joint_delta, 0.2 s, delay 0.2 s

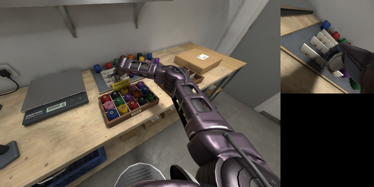R joints 86 19 -90 69 58 -55 45, 666 -13 43, 8 2 -100, 96 25 9, 16, tips 13 25 104, 20 53 105, 5 54 105, -8 34 55, -18 33 50. Torso joints 639. Base. Camera 129 -23 460, 66 -18 -73, -27 -96 0

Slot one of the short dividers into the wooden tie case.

R496499490499496510508501t501500499m500500500r500500499l500500500 B500500500
